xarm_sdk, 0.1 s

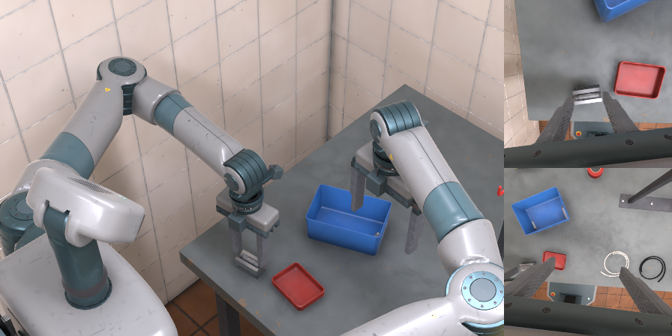R 610 -89 274, 0 0 -100, 0 -100 0, 128. L 481 160 58, 0 0 -100, 22 -97 0, 58. Camera -198 -722 1505, 43 54 -73, 76 -65 -3
right.set_servo_cartesian([610.3, -88.8, 273.9, 179.9, 0.1, 0.0])
right.set_gripper_position(850)
left.set_servo_cartesian([480.6, 159.6, 58.2, -179.8, -0.2, 12.8])
left.set_gripper_position(386)

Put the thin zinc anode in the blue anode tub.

left.set_servo_cartesian([480.5, 160.0, 54.8, -179.8, -0.2, 12.8])
